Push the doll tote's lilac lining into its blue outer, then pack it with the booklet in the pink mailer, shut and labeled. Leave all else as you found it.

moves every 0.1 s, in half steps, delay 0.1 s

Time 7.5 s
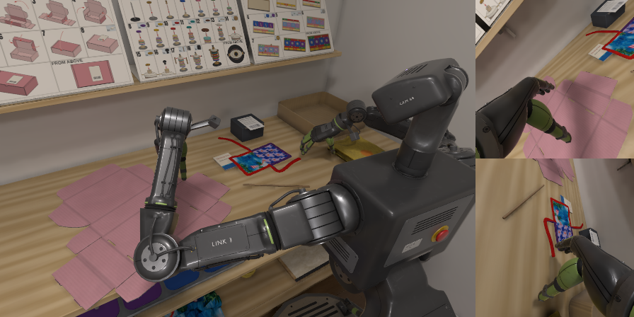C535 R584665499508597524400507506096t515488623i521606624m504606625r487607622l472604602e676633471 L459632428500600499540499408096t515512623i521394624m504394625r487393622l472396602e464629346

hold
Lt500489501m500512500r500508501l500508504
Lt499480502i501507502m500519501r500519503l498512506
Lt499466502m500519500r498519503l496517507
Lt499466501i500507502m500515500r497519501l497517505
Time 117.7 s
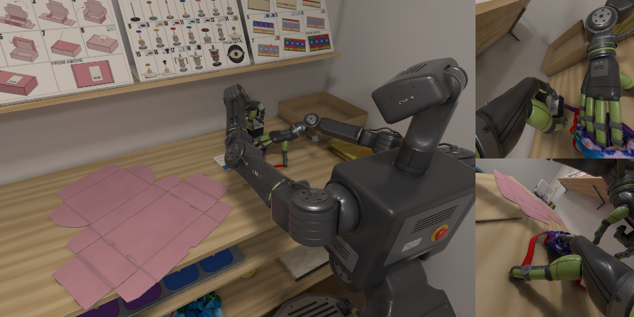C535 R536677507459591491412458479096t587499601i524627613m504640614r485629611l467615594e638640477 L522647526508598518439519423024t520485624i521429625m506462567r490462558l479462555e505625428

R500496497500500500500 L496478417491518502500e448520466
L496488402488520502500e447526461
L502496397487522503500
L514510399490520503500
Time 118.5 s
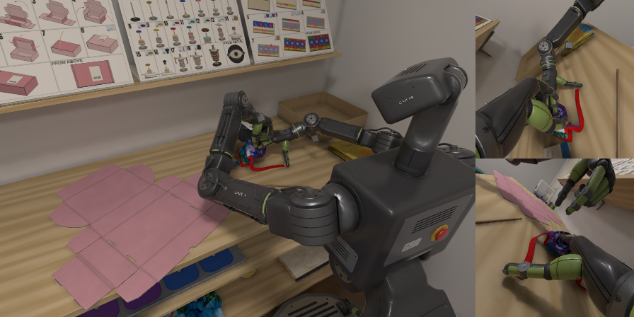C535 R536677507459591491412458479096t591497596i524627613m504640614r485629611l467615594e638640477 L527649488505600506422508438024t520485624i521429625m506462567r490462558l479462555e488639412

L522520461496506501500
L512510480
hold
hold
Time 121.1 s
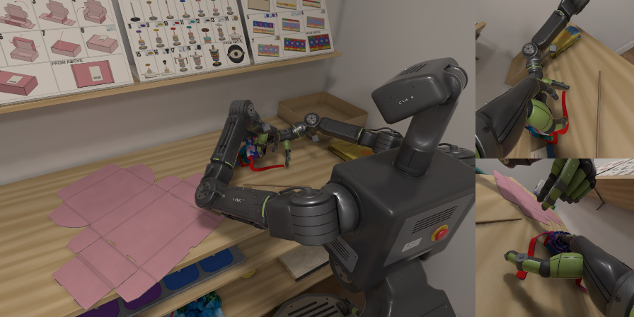C535 R536676507459591491412458479096t601513587i524627613m504640614r485629611l467616594e638640477 L531653481504600503419505441023t519483624i521427625m506462569r490462558l479462555e487644408

Rt506504491 Lt496477499m500498511
Lt500482498m500496511
Lm500495511
Li500499500m500494511
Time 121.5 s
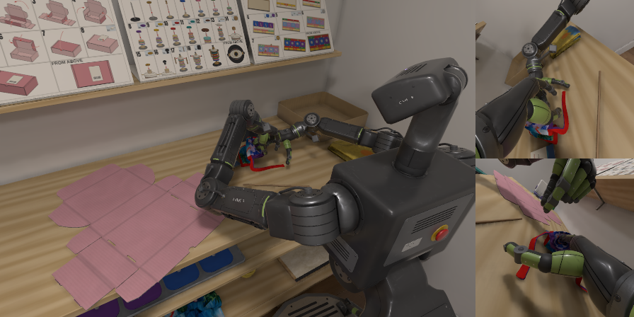C535 R537676507459591491412458479096t607517578i524627613m504640614r485629611l467616594e638640477 L531653481504600503419505441008t516460623i521414625m506459582r490462558l479462555e487644408

Lt500498500m500493511
Lm499492510
Lm499491510
Lm499490509
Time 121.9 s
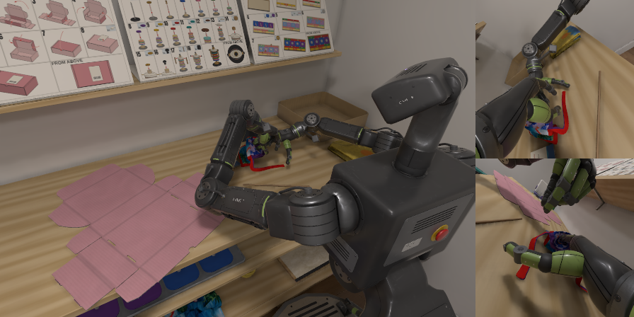C535 R537676507459591491412458479096t607517578i524627613m504640614r485629611l467616594e638640477 L531653481504600503419505441011t516457623i521413625m505449598r490462558l479462555e487644408

Lm500489509
Lm500488508
Lm500487507
Lm500504503
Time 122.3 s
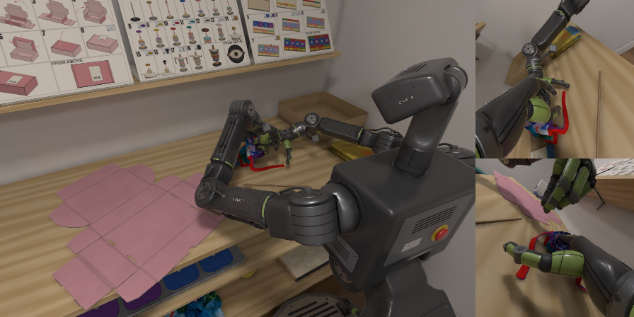C535 R537676507459591491412458479096t607517578i524627613m504640614r485629611l467616594e638640477 L531653481504600503419505441017t516457623i521413625m505436608r490462558l479462555e487644408

Lm500504503
Lm500492505
Lm500486506
Lm500488505
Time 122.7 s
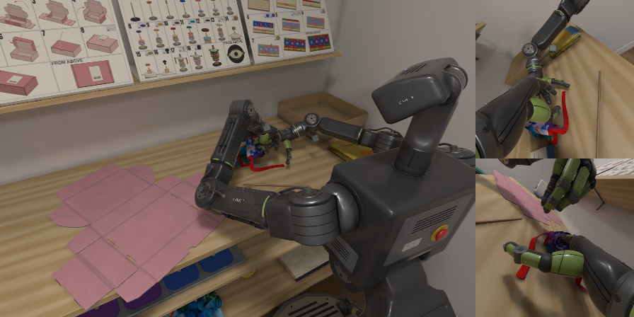C535 R537676507459591491412458479096t607517578i524627613m504640614r485629611l467616594e638640477 L531653481504600503419505441019t516457623i521413625m504431615r490462558l479462555e487644408

Lm500493504
Lm500495504
Lm500496504
Lm500496503
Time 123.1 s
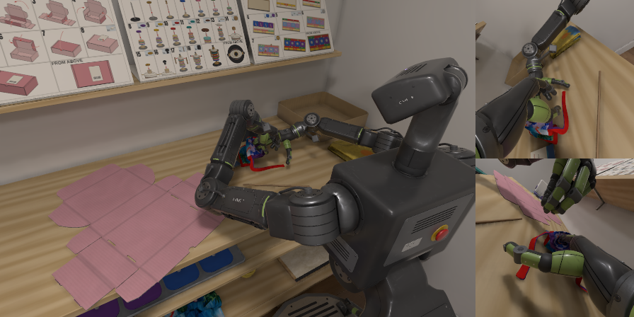C535 R537676507459591491412458479096t607517578i524627613m504640614r485629611l467616594e638640477 L531653481504600503419505441025t516457623i521413625m504420621r490462558l479462555e487644408

Lm500495503
Lm500495503
hold
hold
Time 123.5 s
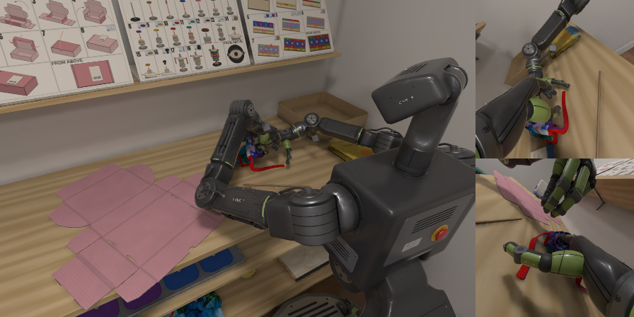C535 R537676507459591491412458479096t607517578i524627613m504640614r485629611l467616594e638640477 L531653481504600503419505441028t516457623i521413625m504414625r490462558l479462555e487644408

Lt504507501i500508500m500507500
Li501512501m499511501
Lt503506501i501509502m499515498
Li501509501m500517495
Li500511500m501517494
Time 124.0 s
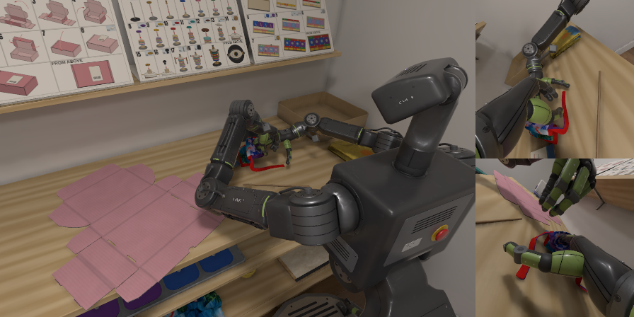C535 R537676507459591491412458479096t607517578i524627613m504640614r485629611l467616594e638640477 L531653481504600503419505441024t520463624i522423626m504424625r490462558l479462555e487644408

Li499513499m501516493
Li499511499m501515492
Lm501514490
Lm500513489
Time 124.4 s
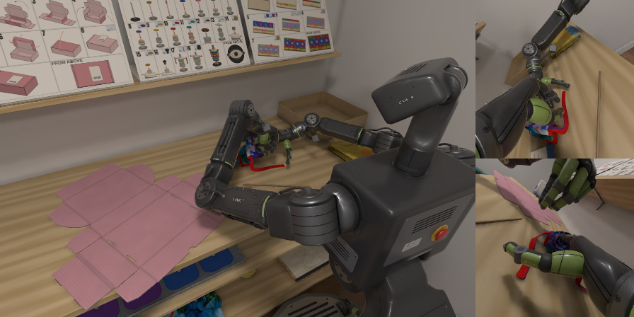C535 R537676507459591491412458479096t607517578i524627613m504640614r485629611l467616594e638640477 L531653481504600503419505441007t520464624i521437626m505446616r490462558l479462555e487644408

Lm499512489
Lm499511488
Lm501510488
Lm501508487
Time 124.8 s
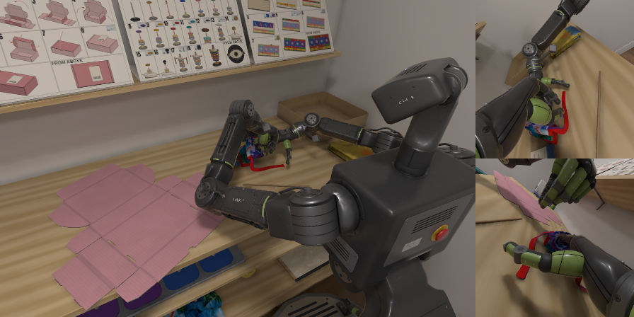C535 R537676507459591491412458479096t607517578i524627613m504640614r485629611l467616594e638640477 L531653481504600503419505441000t520464624i521441626m505464600r490462558l479462555e487644408

Lm501507488
Lm500502492
Lm500501492
Lm500500494
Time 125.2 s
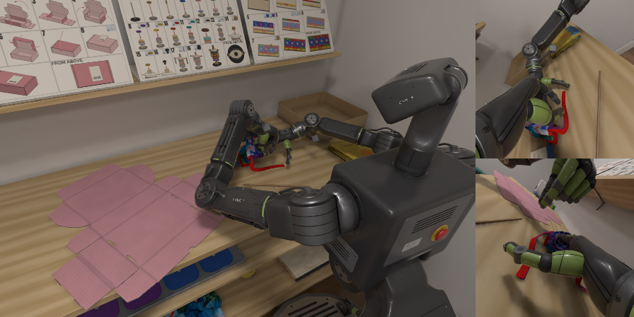C535 R537676507459591491412458479096t607517578i524627613m504640614r485629611l467616594e638640477 L531653481504600503419505441000t520464624i521441626m505471586r490462558l479462555e487644408

Lm500499494
Lm500498495
Lm500498495
Lm500498495
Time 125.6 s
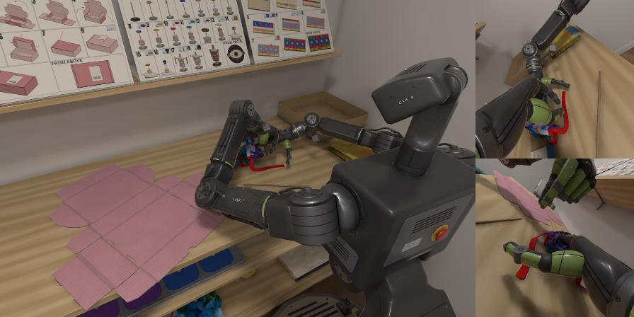C535 R537676507459591491412458479096t607517578i524627613m504640614r485629611l467616594e638640477 L531653481504600503419505441000t520464624i521441626m505469578r490462558l479462555e487644408

Lm500497495
Lm500497496
Lm500497496
Lm500497496
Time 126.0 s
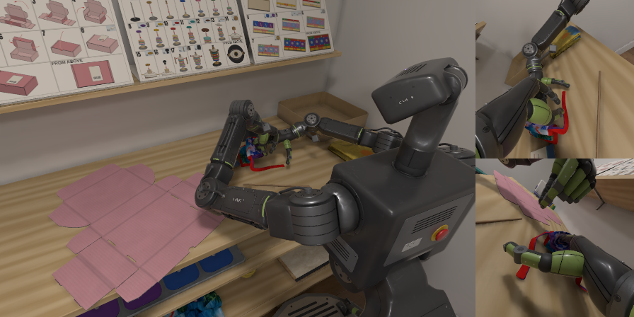C535 R537676507459591491412458479096t607517578i524627613m504640614r485629611l467616594e638640477 L531653481504600503419505441000t520464624i521441626m505466572r490462558l479462555e487644408

Lm500497496
hold
R500498500 L503500500503500500500m500499499
R503498503 L508506506507500496500
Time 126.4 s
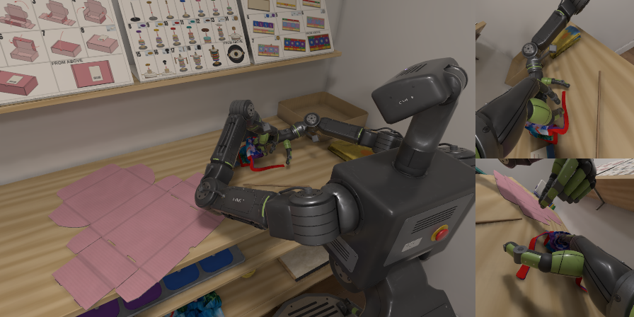C535 R537676507459591491412458479096t607517578i524627613m504640614r485629611l467616594e638640477 L531653481504600503419505441000t520464624i521441626m505462567r490462558l479462555e487644407

R506498508 L513516512513498494500
R509498514 L522526520522498492500
R511496517 L528534527529500488500
R513496518 L530538530531500487500
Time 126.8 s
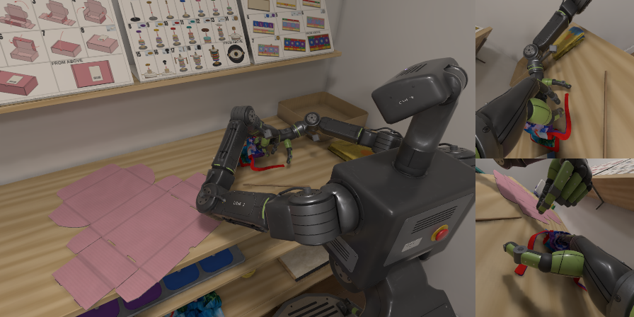C535 R538677509459591491412458479096t607517578i524627613m504640614r485629611l467616594e638640477 L534656484508599513420514441000t520464624i521441626m505462567r490462558l479462555e488649405

R513498518 L531540531531498487500
R510498515 L530540530528498490500
R507498512 L528538524522500492500
R504498507 L524532519513500494500
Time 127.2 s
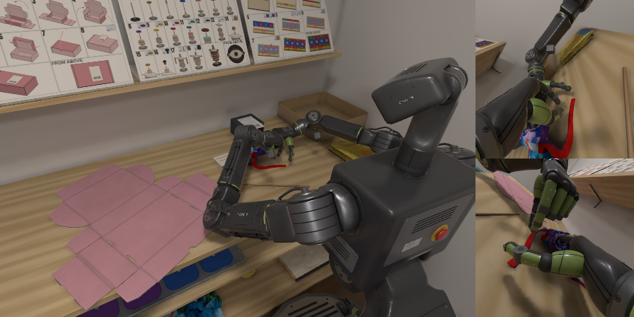C535 R540676514459591491412458479096t607517578i524627613m504640614r485629611l467616594e636640477 L542666493518592536423536447000t520464624i521441626m505462567r490462558l479462555e494662400

R503498503 L520526515507500496500
L514518507
L508508501
L504504499
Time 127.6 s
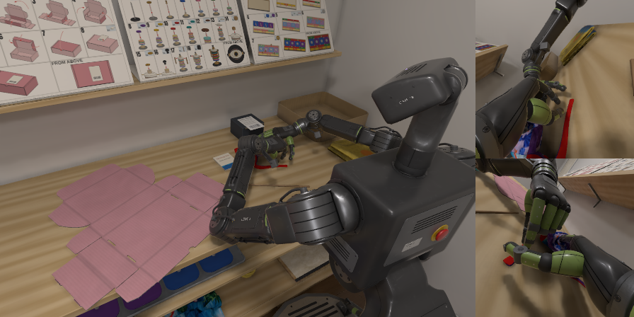C535 R540677515459591491412458479096t607517578i524627613m504640614r485629611l467616594e636639477 L545671496520589540424540449000t520464624i521441626m505462567r490462558l479462555e497664400

hold
L505502496
hold
L506502498
L507506499
L511510501
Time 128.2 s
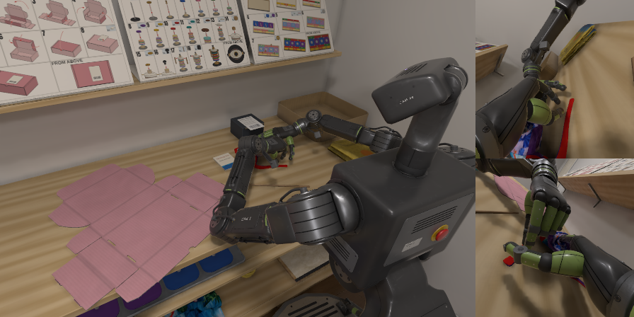C535 R540677514459591491412458479096t607517578i524627613m504640614r485629611l467616594e636639477 L545671497519589541424540449000t520464624i521441626m505462567r490462558l479462555e497664400

L514518501
L516524500
L502498499500500500500
hold
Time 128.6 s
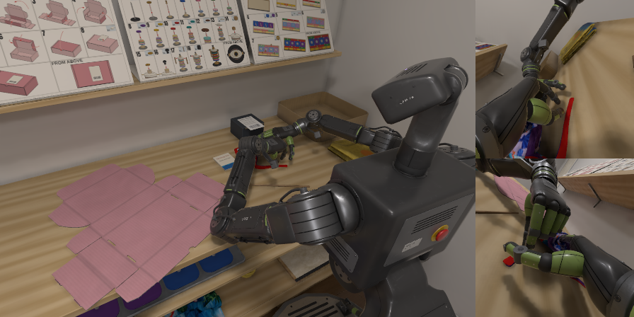C535 R540677514459591491412458479096t607517578i524627613m504640614r485629611l467616594e636639477 L545672497519589541424540449000t520464624i521441626m505462567r490462558l479462555e497664400

hold
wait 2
L502498499500500500500
Le490492501
Le484486500
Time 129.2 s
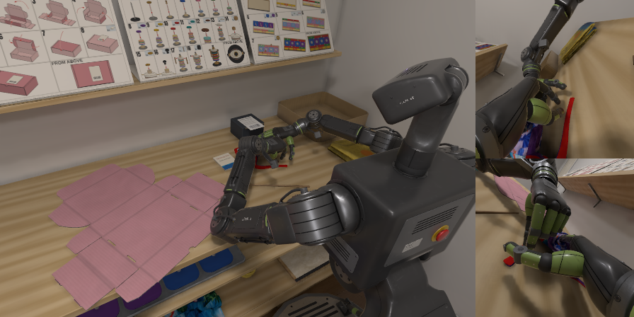C535 R541677514459591491412458479096t607517578i524627613m504640614r485629611l467616594e636640477 L545672497519589541424540449000t520464624i521441626m505462567r490462558l479462555e496664400

hold
hold
hold
hold
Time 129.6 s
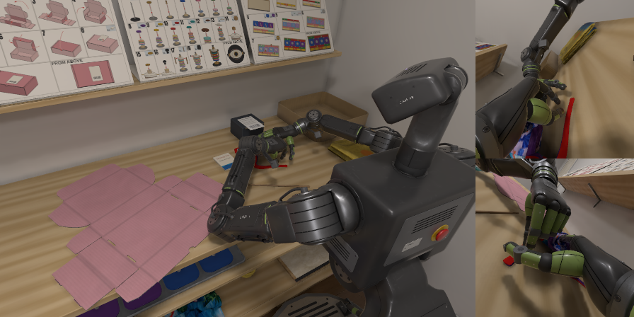C535 R541677514459591491412458479096t607517578i524627613m504640614r485629611l467616594e636639477 L545672497518589541424540449000t520464624i521441626m505462567r490462558l479462555e495662400

hold
Le496494501
L502498499e477476501
L502496499e462460501
Le457452502
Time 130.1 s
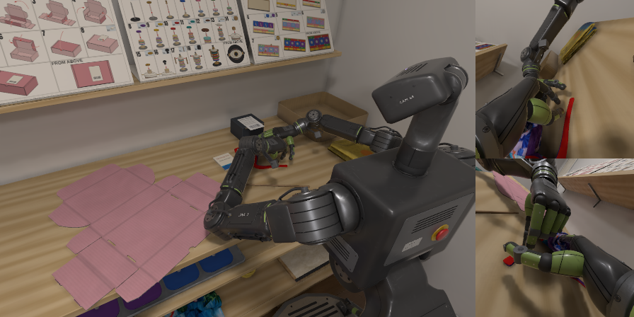C535 R541677515459591491412458479096t607517578i524627613m504640614r485629611l467616594e636639477 L545672497518589541424539449000t520464624i521441626m505462567r490462558l479462555e490658400

Le461450504
Le467448504
Le471448506
Le474448506
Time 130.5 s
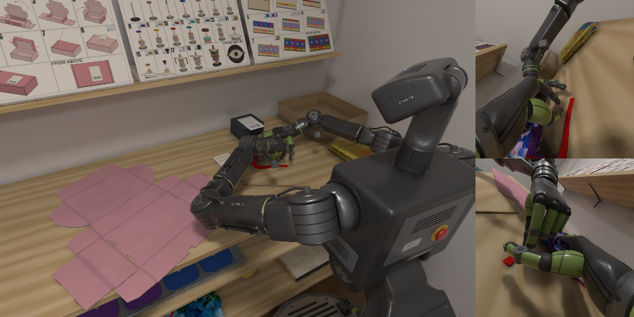C535 R540677515459591491412458479096t607517578i524627613m504640614r485629611l467616594e636639477 L545672497518589541424539449000t520464624i521441626m505462567r490462558l479462555e482646401

Le478448508
Le484448509
Le486450509
hold
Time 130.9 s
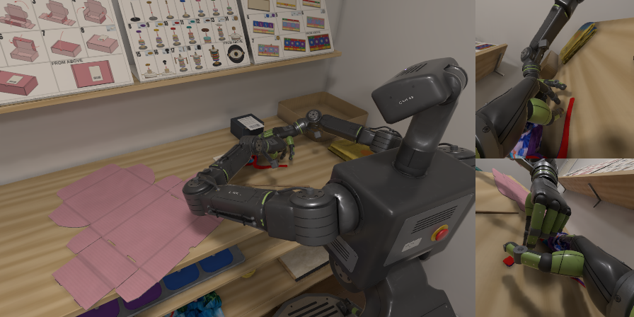C535 R540677515459591491412458479096t607517578i524627613m504640614r485629611l467616594e636639477 L545672497518589541424540449000t520464624i521441626m505462567r490462558l479462555e478635402

hold
hold
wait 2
L504500499
L509504498
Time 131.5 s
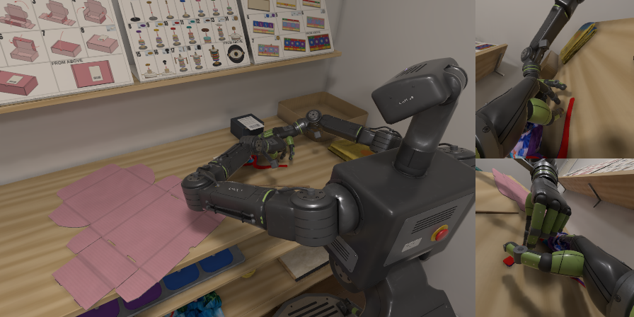C535 R540677514459591491412458479096t607517578i524627613m504640614r485629611l467616594e636639477 L545672497518589541424539449000t520464624i521441626m505462567r490462558l479462555e478634402

L512510498499502498500
L512514498
L507514496
L505512496
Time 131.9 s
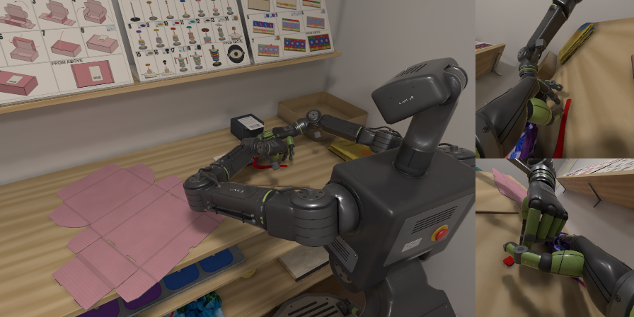C535 R540677515459591491412458479096t607517578i524627613m504640614r485629611l467616594e636639477 L547675497520589540424540449000t520464624i521441626m505462567r490462558l479462555e479636403

L502508493500498500500
L504504486
L506502476500494500500
L509502467500492500500
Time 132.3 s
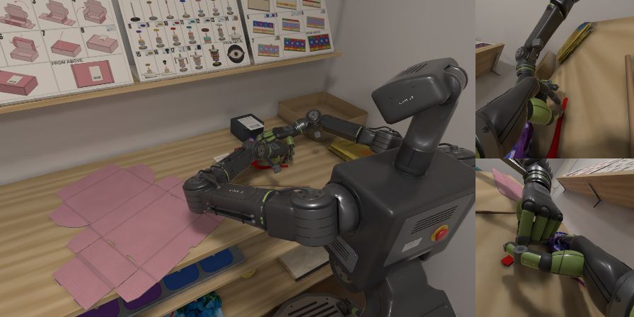C535 R540677514459591491412458479096t607517578i524627613m504640614r485629611l467616594e636639477 L548676495519589541425540448000t519462624i521441626m505462567r490462558l479462555e479636402

L513502460500490500500
L519502458500488500500
L525502458500488500500
L529502460500486500500
